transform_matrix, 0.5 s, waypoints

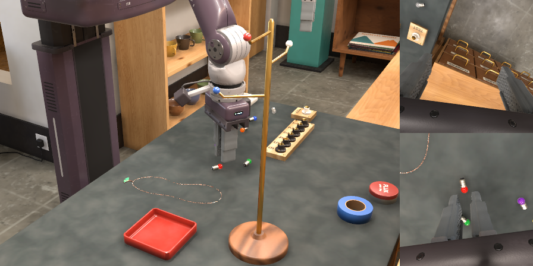R 533 -293 35, -1 0 -100, -83 56 1, 17. L 528 150 202, 0 -1 -100, -28 96 -1, 94. Camera 945 -1073 526, -46 76 -45, 86 51 -1
right matrix: -0.558 -0.830 -0.008 0.533 -0.830 0.558 0.001 -0.293 0.003 0.008 -1.000 0.035; gripper: 0.017
left matrix: -0.961 -0.277 0.001 0.528 -0.277 0.961 -0.010 0.150 0.002 -0.010 -1.000 0.202; gripper: 0.094

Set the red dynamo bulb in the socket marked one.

right matrix: -0.568 -0.823 0.001 0.533 -0.823 0.568 -0.002 -0.292 0.001 -0.002 -1.000 0.015
